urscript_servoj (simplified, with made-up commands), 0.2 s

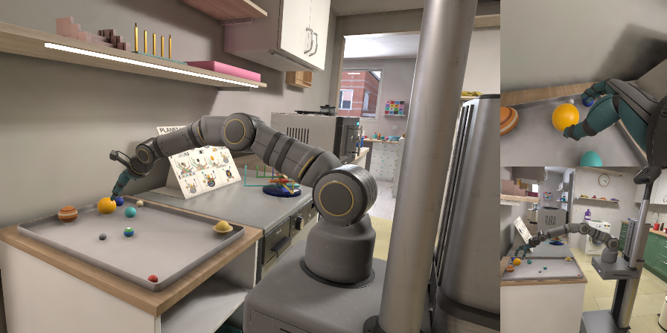R joints 6 61 8 50 -26 24 69, 759 -16 66, 37 38 -85, 72 -70 0, 61, tips 13 2 105, 18 76 106, 3 76 105. Torso joints 526. Base. Camera -44 596 348, 46 -87 -18, -88 -48 5
servoj([0.1061, 1.0647, 0.1475, 0.8654, -0.4477, 0.4200, 1.2056])
rq_move(63)
set_thumb([0.013, 0.002, 0.105])
set_index([0.018, 0.076, 0.106])
set_middle([0.003, 0.076, 0.105])
set_torso([0.526])
set_base([0.000, 0.000, 0.0000])

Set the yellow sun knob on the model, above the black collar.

servoj([0.0850, 1.1131, 0.1360, 0.8141, -0.4501, 0.4235, 1.2189])
set_thumb([0.013, 0.003, 0.105])
set_index([0.018, 0.076, 0.105])
set_middle([0.004, 0.075, 0.105])
